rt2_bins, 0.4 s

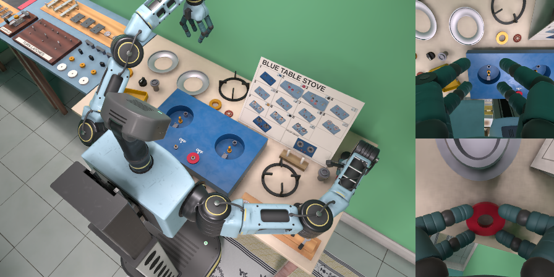R 532 -497 3, -1 0 -100, 92 40 -1, 26, tips 19 -20 109, 19 22 109, -19 21 109, -19 -20 109. L 555 189 355, 0 0 -100, 0 -100 0, 36, tips 19 26 131, 19 -26 131, -19 -26 131, -19 26 131. Base. Camera -146 -413 1120, 41 34 -85, 60 -80 -3

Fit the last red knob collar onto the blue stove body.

0 112 162 178 127 128 136 230 128 128 128 128 128 128 128 128 128 128 128 128 128 128 128 128 128 128 173 128 128 128 128 128 128 128 128 128 128 128 128 128 128 128
